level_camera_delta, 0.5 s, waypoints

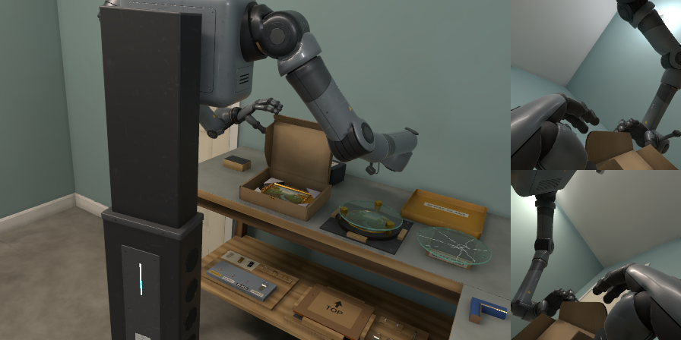R 283 364 1297, -66 34 67, -42 -91 4, 88, tips 15 -6 124, 28 99 124, 6 99 124, -17 99 121. L 86 364 1421, 89 33 -31, -21 91 35, 88, tips 16 6 123, 28 -99 125, 6 -99 124, -17 -99 121. Base. Camera 622, 3 36 93, 100 -7 0

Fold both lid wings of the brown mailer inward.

R505503520465544512484t503505501i500500500m500500500r500500500 L517501515474456526484t502493501i500500500m500500500r500500500 B500500500
